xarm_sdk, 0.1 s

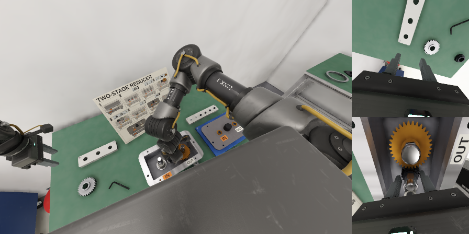R 287 -73 54, 0 0 -100, -94 -35 0, 48. L 430 379 182, 0 0 -100, -98 -22 0, 51. Base. Camera 117 -27 666, 53 -22 -82, -38 -92 0
right.set_servo_cartesian([287.4, -73.0, 53.5, -179.9, 0.0, -69.5])
right.set_gripper_position(373)
left.set_servo_cartesian([430.3, 379.2, 181.7, -179.9, -0.1, -77.4])
left.set_gripper_position(391)
base.move(0.0, 0.0, 0.0)

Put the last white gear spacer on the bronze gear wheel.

right.set_servo_cartesian([287.3, -73.4, 62.4, -179.9, 0.1, -69.5])
left.set_servo_cartesian([430.3, 379.0, 181.9, -179.9, -0.1, -77.4])
base.move(-0.1, 0.0, 0.0)
